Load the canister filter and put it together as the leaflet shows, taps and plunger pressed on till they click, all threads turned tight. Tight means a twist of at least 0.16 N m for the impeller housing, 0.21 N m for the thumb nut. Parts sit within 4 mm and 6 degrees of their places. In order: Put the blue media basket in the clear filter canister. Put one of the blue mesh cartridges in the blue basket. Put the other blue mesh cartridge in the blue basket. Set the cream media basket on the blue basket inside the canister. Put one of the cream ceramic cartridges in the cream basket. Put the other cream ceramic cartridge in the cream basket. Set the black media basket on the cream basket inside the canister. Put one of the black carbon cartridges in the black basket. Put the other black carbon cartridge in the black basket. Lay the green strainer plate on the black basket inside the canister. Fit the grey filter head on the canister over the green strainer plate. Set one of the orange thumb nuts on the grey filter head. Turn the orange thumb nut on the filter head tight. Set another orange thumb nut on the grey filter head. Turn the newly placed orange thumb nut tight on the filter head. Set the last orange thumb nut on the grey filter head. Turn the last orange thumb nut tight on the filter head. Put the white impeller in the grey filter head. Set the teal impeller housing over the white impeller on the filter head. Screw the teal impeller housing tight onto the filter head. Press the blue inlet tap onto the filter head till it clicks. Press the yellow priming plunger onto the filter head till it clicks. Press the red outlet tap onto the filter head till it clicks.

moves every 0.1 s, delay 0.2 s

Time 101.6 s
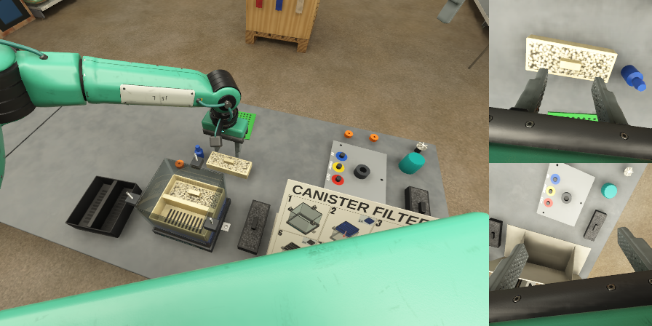C555 R594542356500600501598500518110e637496273 L487635357500600500406500533054e405549323

L500527499
L500532499
L500526500e507515502
L499515498e504507501
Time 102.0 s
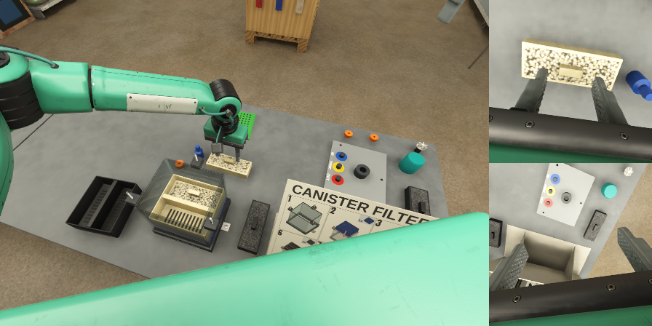C555 R594542356500600501598500518110e637496273 L487643357500600500406500533054e406553323

hold
hold
L499499499
L499499499500500500468
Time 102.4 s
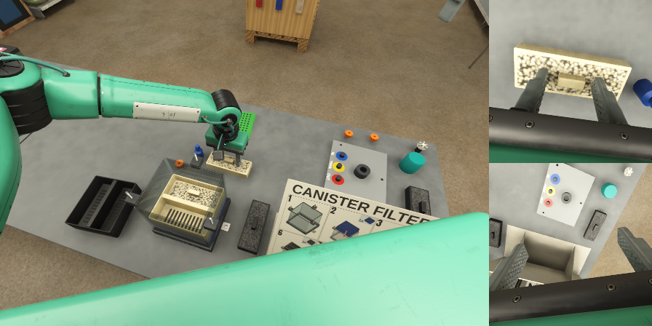C555 R594542356500600501598500518110e637496272 L487648357500600500406500533054e408556324

hold
hold
hold
hold
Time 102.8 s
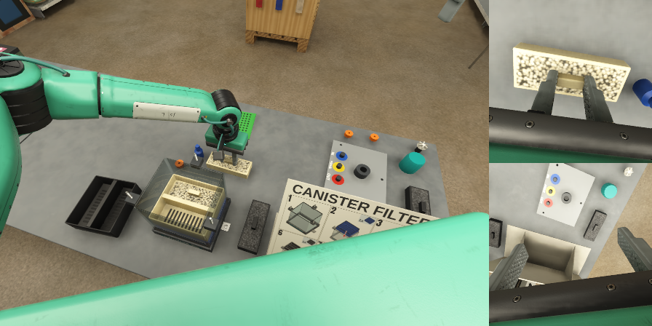C555 R594542356500600501598500518110e637496273 L487648357500600500406500533031e408556324

hold
L500483499
L501466497500502500500
L506452489501510500500
L511447479500518500500
L516447470500528500500
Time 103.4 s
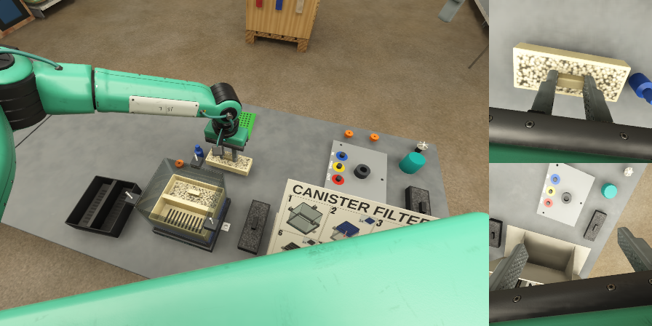C555 R594542356500600501598500518110e637496272 L487641356500600500406500534031e407552323

L518452465500536500500
L517459462499540500500
L514464461499543500500e506481499
L509469462499544500500e503483498
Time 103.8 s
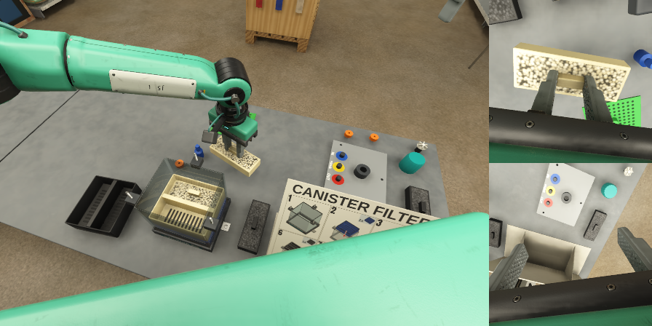C555 R594542356500600501598500518110e637496273 L494620345500600501426500568031e406540322

L504472465500544500500e499486497
L499477467499544500500e496492497
L496479469499544500500e493494497
L491482471499544500500e491497496
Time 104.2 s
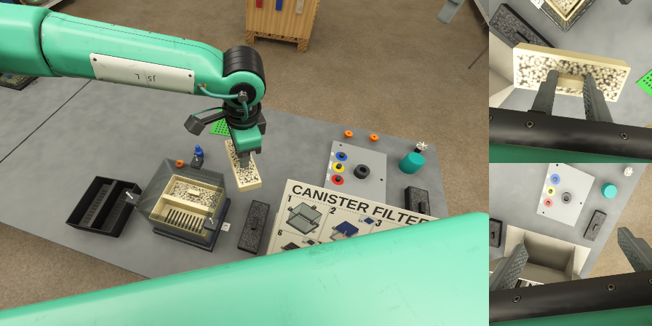C555 R594542356500600501598500518110e637496273 L498607329500600501482499598031e407532321

L486483474499544500500e486497494
L481486477499543500500
L477488479500544500500
L472490481500544500500
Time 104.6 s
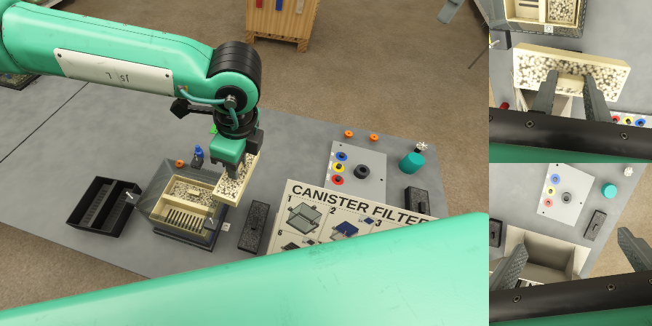C555 R594543356500600501598500518110e637496273 L494599317500600500546500589031e402530319

L468492483499545500500
L463496486499545500500e464507482
L459500488499544500500
L456507490500542500500
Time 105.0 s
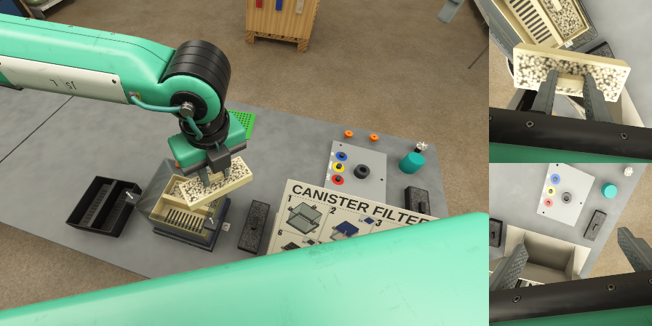C555 R594542356500600501598500518110e637496273 L483595310500600500591500543031e391532315

L456514492500539501500
L468520495500527501500
L483523498500514501500
L495515499500505500500
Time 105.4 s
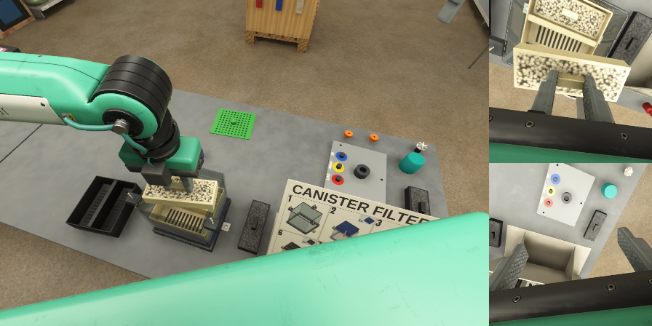C555 R594542356500600501598500518110e637496273 L465598306500600501598500482031e372538304

L499505499500502500500
hold
hold
hold
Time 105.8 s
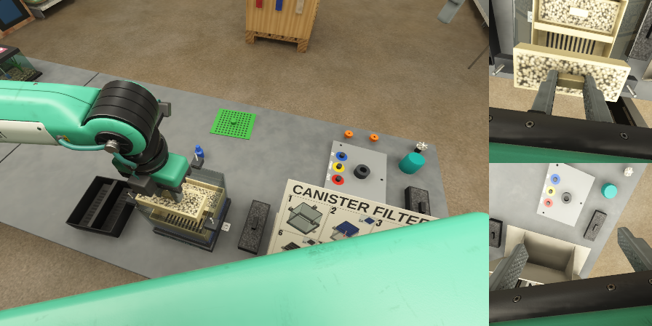C555 R595543356500600501598500518110e637496273 L461605306500600500595500469031e368543301

hold
hold
L501515500e503507503
L501532501500499500500e502517504
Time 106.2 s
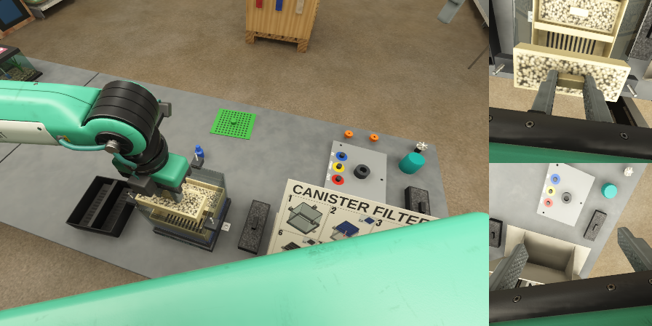C555 R595542356500600501598500518110e637496273 L461605306499600500595501469031e368543302

L500539500e503524504
L499536499e500524502
Re499499502 L499527498e501517501
L499519498
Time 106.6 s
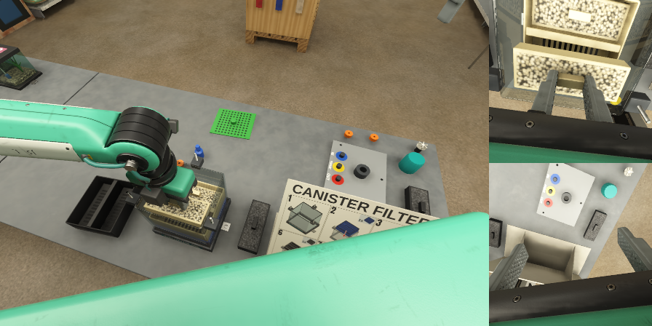C555 R595543356500600501598500518110e637497273 L461618306499600500595501469031e369550303

L500507499
L500502499
hold
hold
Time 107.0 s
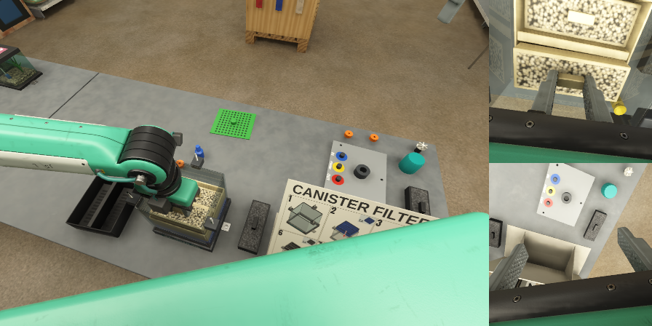C555 R595542356500600501598500518110e637496273 L461625306499600500595501469031e370555304

L499511499
L499522499
L499523498
L499516499
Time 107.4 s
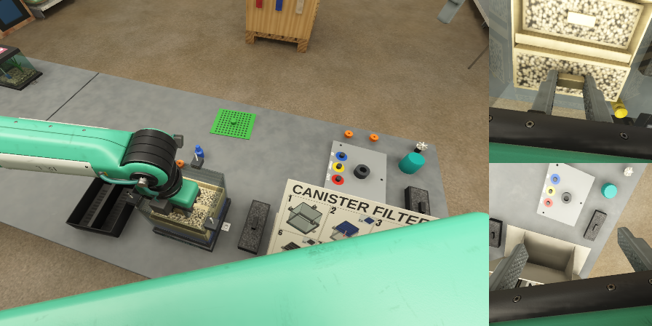C555 R595542356500600501598500518110e637496273 L461629307499600500595501469031e370556304

L500509498
hold
hold
L499500499
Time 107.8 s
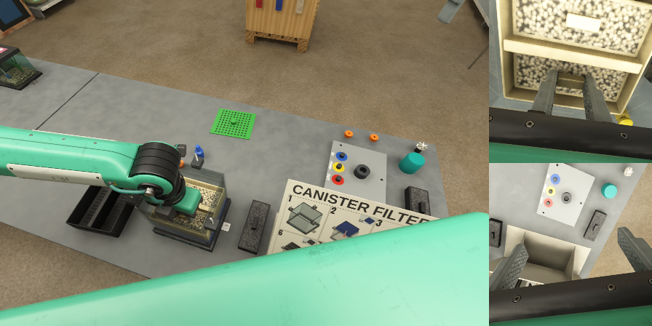C555 R595542356500600501598500518110e637496273 L461635306500600501595500469031e370561303

L499500499500500500511
hold
hold
hold
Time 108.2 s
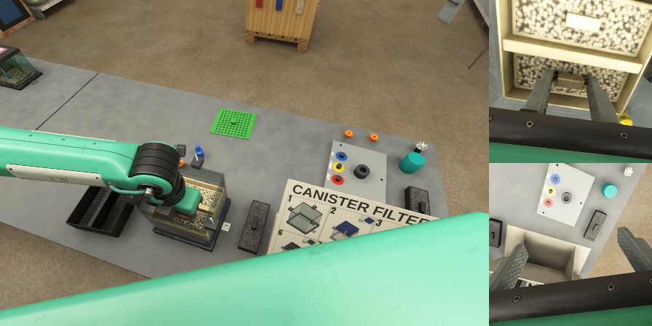C555 R595543356500600501598500518110e637496273 L461635306500600501595500470042e370562303

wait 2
L499484499
L499466499
L499451499
L499445499e496464497
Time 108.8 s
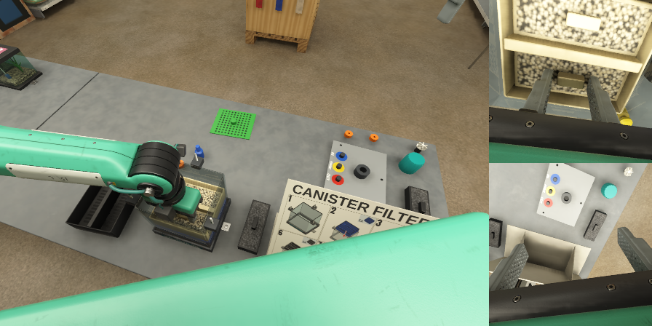C555 R595542356500600501598500518110e637496273 L461633306500600500595500470042e370560303

L495450503
L489461508
L475477518499499500500
L460492526499498500500
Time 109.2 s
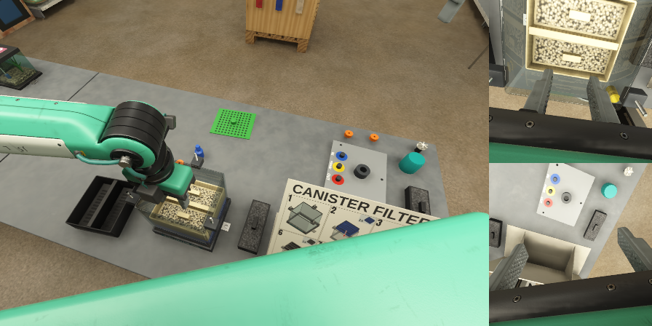C555 R595542356500600501598500518110e637496273 L461611307500600501595500469042e368546302

L449505527500497500500
L445513522500497500500e469508460
L444519515500497500500e471509458
L444523507501497500500
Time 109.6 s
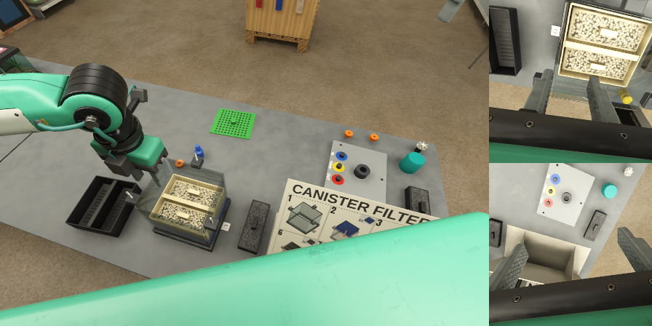C555 R594542356500600501598500518110e637496273 L446606317500600500596500472042e357545289

L445527499501497501500
L446528492500497501500
L450529486500498500500
L454531483501498500500
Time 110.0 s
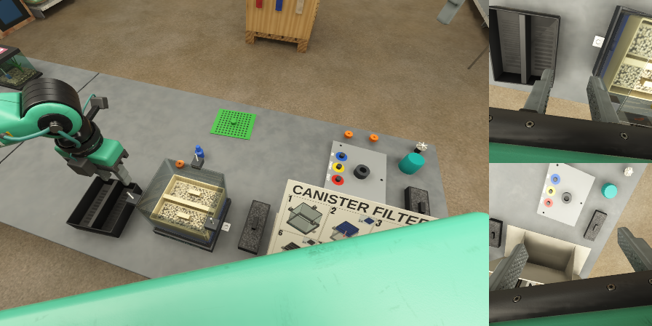C555 R595543356500600501598500518110e638496273 L422617322500600500597500476042e345551270

L466528485
L478524489500499501500
L490513494
L498504498
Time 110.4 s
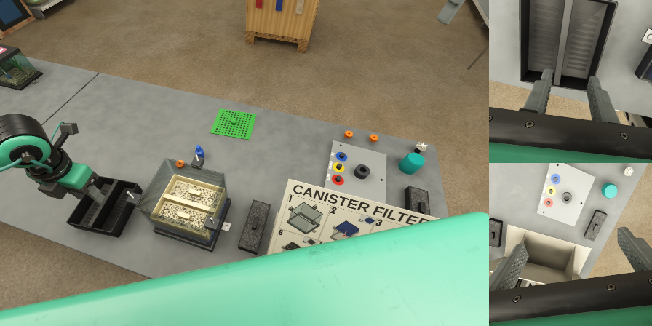C555 R595543356500600501598500518110e638496273 L403629316500600500598500479042e338556251

hold
hold
L500499499
hold
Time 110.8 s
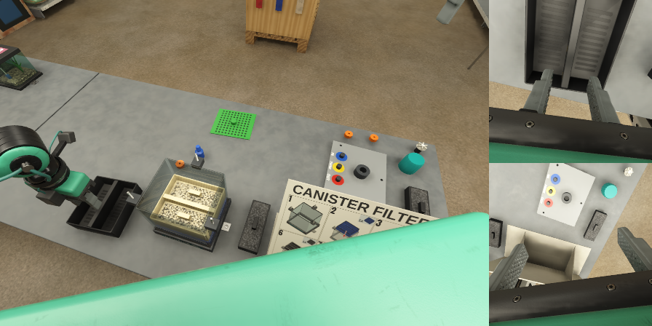C555 R595543356500600501598500518110e638496273 L400633315500600500598500479042e338557249

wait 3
L502507510500500500494e502499513
L503517518
L502524518
L501527511
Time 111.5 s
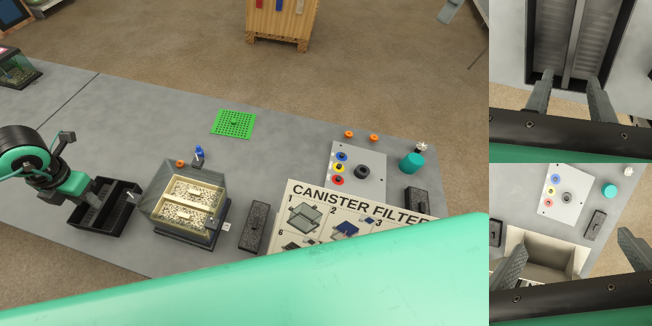C555 R595542356500600501598500518110e638496274 L400634317500600500598500479036e338557251

L500525504
L500521499
L500512498
hold
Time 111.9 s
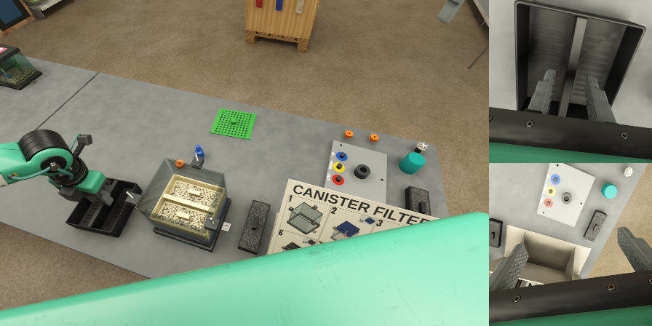C555 R595542356500600501598500518110e638496273 L401645322499600500598500479036e340560258

hold
hold
L500499499500500499464
hold
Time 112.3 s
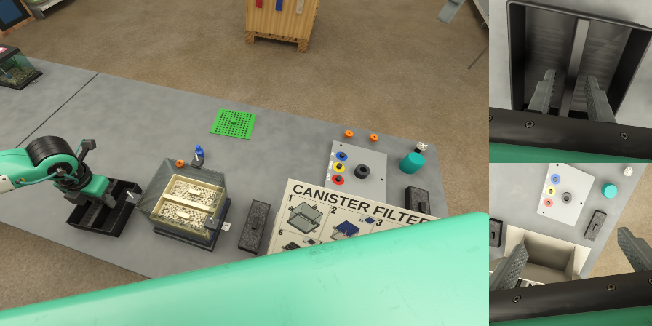C555 R595542356500600501598500518110e638496273 L401648322500600500598500479036e340561259

hold
hold
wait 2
L500484499
L501467499
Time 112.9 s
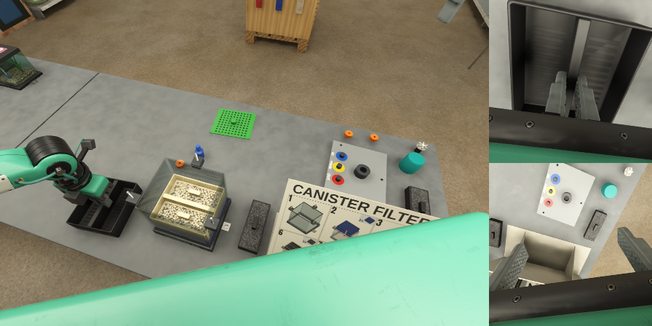C555 R595542356500600501598500518110e638496273 L401648322500600500598500479011e340561258

L503451498500499500500e497482494
L505442498500497501500e497479495
L509438496500494501500e498480498
Re499498502 L513440494500490500500e500482501
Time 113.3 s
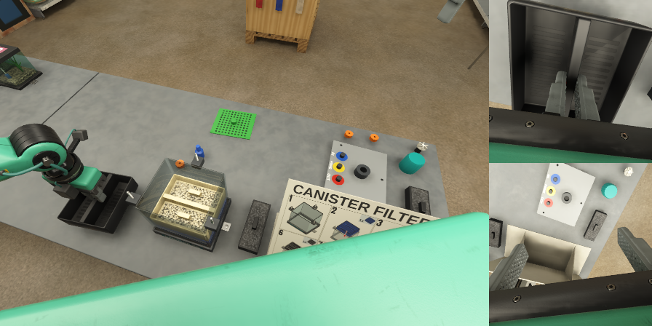C555 R595542356500600501598500518110e638496273 L402636322500600500598500480011e340557256

L518443493500486500500e503482507
L525445491500482500500e505481513
L533449488500477500500e507481519
L539456485500472500500e509481524
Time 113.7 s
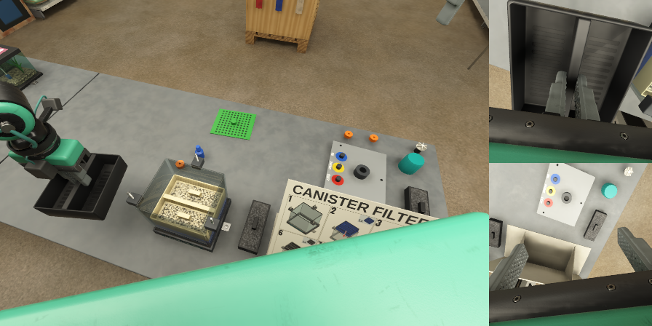C555 R595543356500600501598500518110e638496273 L407611320500600500600500494011e339549256

L546464482500467500500e514477531
L552474480500463500500e519475538
L555485479500460500500e524477543
L558495478500458499500e530478547
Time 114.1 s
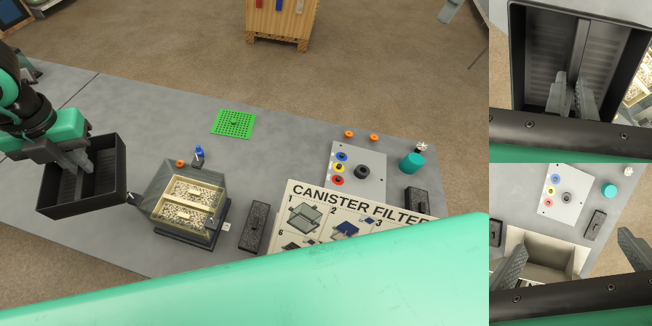C555 R595542356500600501598500518110e638496273 L423592314500600501594500534011e344540265

L557506479500459499500e535481549
L553514480500462499500
L539519485500472499500
L525520490500482499500
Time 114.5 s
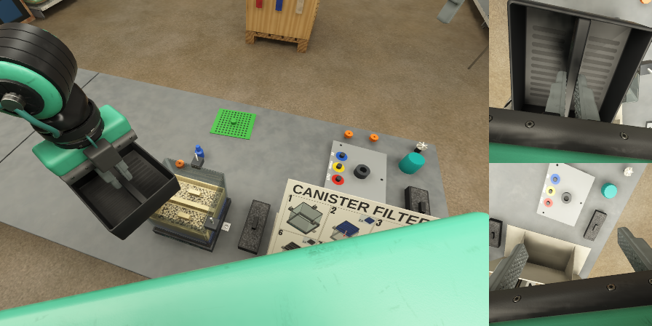C555 R595542356500600501598500518110e637496273 L447589305499600500558500581011e356530285

L512514494501490499500
hold
hold
hold
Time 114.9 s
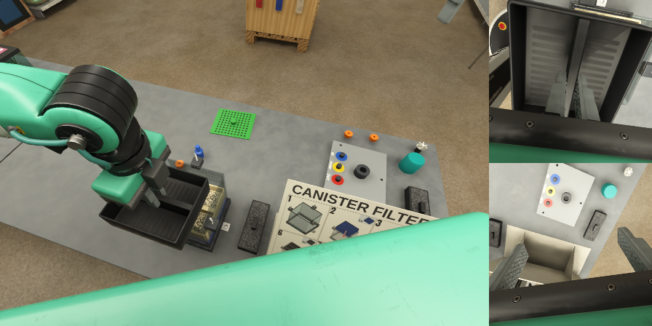C555 R594543356500600501598500518110e637496273 L459596300500600500531500595011e366529296

hold
hold
hold
hold
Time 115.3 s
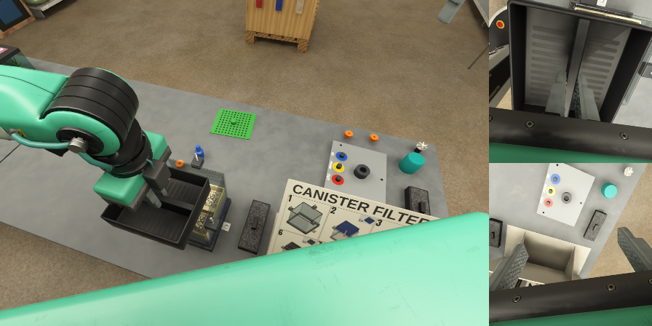C555 R595542356500600501598500518110e637496273 L459597300500600501531499595011e366530297

L503499511
L506500523499500500500
L508505529498500500500
L509509528496500499500e509510512
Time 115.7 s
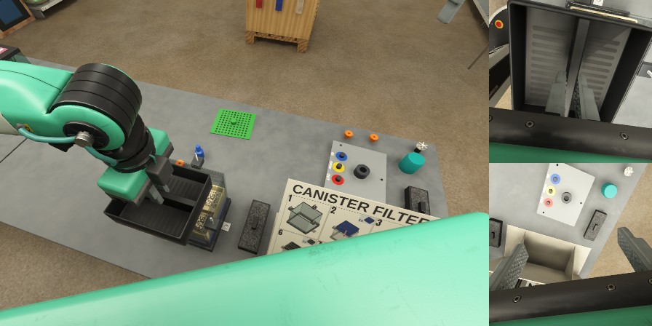C555 R595542356500600501598500518110e637496273 L460597304500600500531499595011e367530298

L507513517494500497500e505512508
L503516506494500496500
L498516504
L494513507
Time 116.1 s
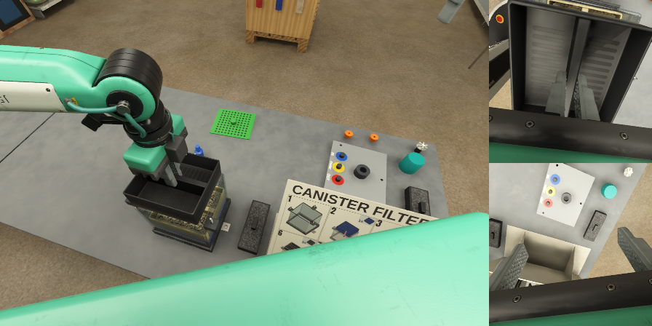C555 R595543356500600501598500518110e637496273 L463601313503600493531506595011e371534302

L496510503505500502500
L500508498509500504500
L500504497507500504500
L500500498503500501500
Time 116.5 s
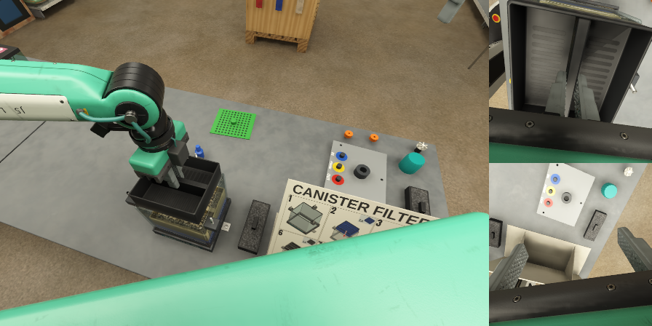C555 R595542356500600501598500518110e637496273 L463607315502600496531503595011e370538302

hold
hold
L499510498
L500522497
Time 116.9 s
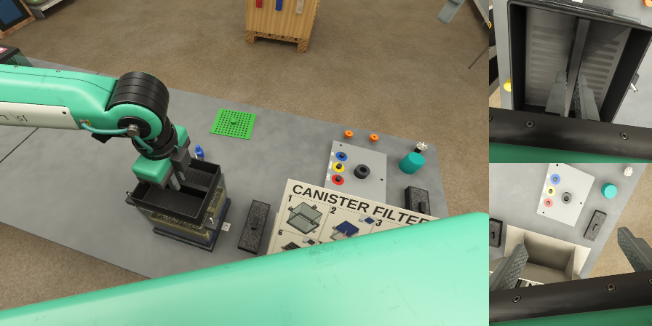C555 R594542356500600501598500518110e637496273 L463608315500600500531500595011e371537303

L500529498e503515505
L500528498
L500522498
L499515498
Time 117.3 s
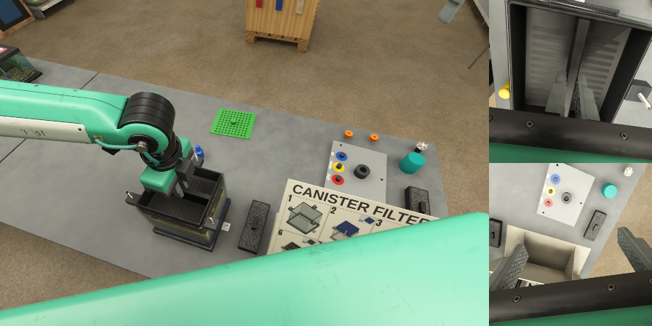C555 R595542356500600501598500518110e637496273 L463618314500600500531500595011e372541305

L499507498
hold
hold
hold
